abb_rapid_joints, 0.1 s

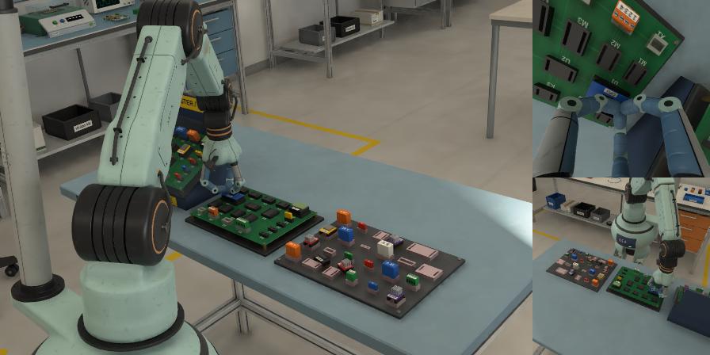R joints -35 42 86 -5 44 -54, 457 332 30, 1 2 -100, -2 100 2, 0, tips 0 -9 130, 7 4 130, -7 2 130. Torso joints 286. Base. Camera -464 -789 740, 62 66 -43, 69 -71 -9
MoveAbsJ [-34.6,42.3,86.1,-4.7,44.5,-53.5], vmax, fine, tool0;
g_MoveTo 0.3;
Set_thumb [0.0,-9.4,130.2];
Set_index [6.8,3.6,129.7];
Set_middle [-7.1,2.2,129.6];
Set_torso [286.1];
Set_base [0.0,0.0,0.0];

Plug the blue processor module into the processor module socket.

MoveAbsJ [-34.7,41.8,86.1,-4.6,45.1,-53.6], vmax, fine, tool0;
g_MoveTo 0.0;
Set_thumb [0.0,-8.4,130.2];
Set_index [3.8,2.6,128.7];
Set_middle [-3.1,2.2,128.6];
Set_base [-0.1,0.0,0.0];
